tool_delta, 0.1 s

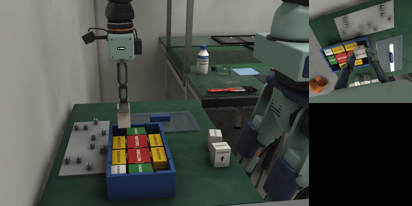R -82 299 723, 0 100 0, -13 0 99, 40. Camera 1217, 0 39 92, 100 0 0

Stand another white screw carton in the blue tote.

R514513510499501502491
